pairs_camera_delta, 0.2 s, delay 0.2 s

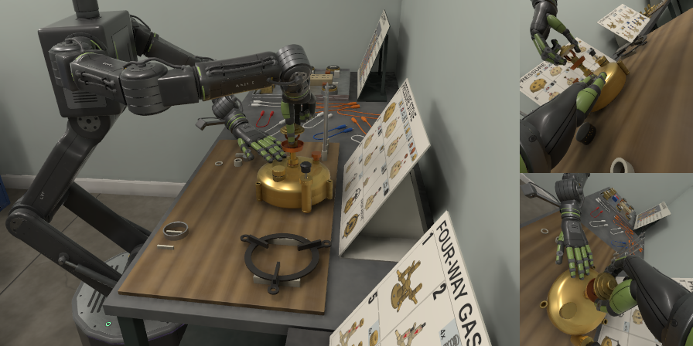R 80 -97 1091, 5 88 47, 17 -47 87, 44, tips 15 17 124, 23 77 125, 6 76 125, -10 40 65, -21 39 59. L -5 -9 1256, 30 95 12, -50 5 87, 30, tips 55 -104 74, 27 -144 96, 4 -154 101, -18 -145 98, -40 -123 85. Base. Camera 601, -5 -88 -46

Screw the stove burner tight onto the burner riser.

R: position x=+1 y=+0 z=+0 rotation rx=+1.2 ry=+19.6 rz=+10.5 grip=-23 thumb thumb_x=+1 thumb_y=+19 thumb_z=-3 index index_x=+0 index_y=-10 index_z=-1 middle middle_x=+0 middle_y=-9 middle_z=-1 ring ring_x=+0 ring_y=+0 ring_z=-4 little little_x=+1 little_y=+0 little_z=-4 | L: position x=-1 y=+13 z=+11 rotation rx=+3.4 ry=-1.8 rz=+2.4 grip=-15 thumb thumb_x=+0 thumb_y=+0 thumb_z=+0 index index_x=+0 index_y=+1 index_z=+1 middle middle_x=+1 middle_y=+29 middle_z=+22 ring ring_x=+1 ring_y=+2 ring_z=+2 little little_x=+0 little_y=+0 little_z=+0
